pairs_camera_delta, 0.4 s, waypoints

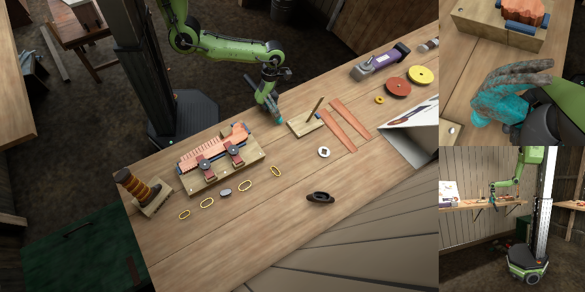R 219 -152 926, 62 39 68, -75 56 36, 0, tips 15 58 113, 23 58 123, 4 48 119, -12 56 120. Base. Camera 1623, -1 -43 -90

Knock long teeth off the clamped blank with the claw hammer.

position x=-19 y=+2 z=-3 rotation rx=+0.0 ry=-5.8 rz=+2.8 grip=+37 thumb thumb_x=+0 thumb_y=-34 thumb_z=+10 index index_x=-1 index_y=+18 index_z=+3 middle middle_x=-1 middle_y=+24 middle_z=+6 ring ring_x=+0 ring_y=+23 ring_z=+1
